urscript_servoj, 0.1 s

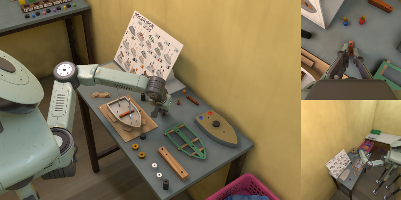R joints -65 107 85 114 98 84 97, 754 101 26, 37 23 -90, 53 -85 0, 9. Torso joints 573. Base. Camera 122 -726 1023, 41 62 -67, 83 -55 0
servoj([-1.1340, 1.8651, 1.4767, 1.9891, 1.7155, 1.4727, 1.6931])
rq_move(236)
set_torso([0.573])
set_base([0.000, 0.000, 0.0000])

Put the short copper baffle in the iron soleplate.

servoj([-1.1462, 1.8829, 1.4421, 1.9902, 1.6839, 1.4842, 1.7198])
rq_move(241)
set_base([0.000, 0.000, 0.0001])
